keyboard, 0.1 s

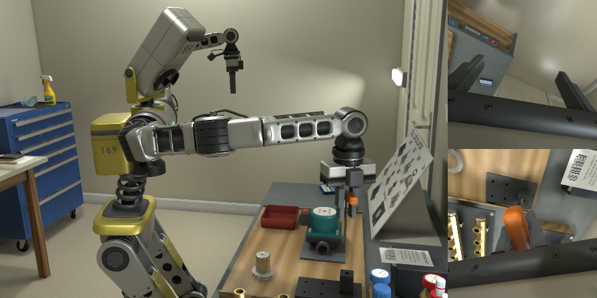R 261 400 913, -1 100 0, 99 1 15, 17. L 28 211 1773, 0 100 0, 0 0 100, 110. Base. Camera 615, -1 25 97, 100 4 0

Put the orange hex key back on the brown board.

R> f11 s6 e6 x17
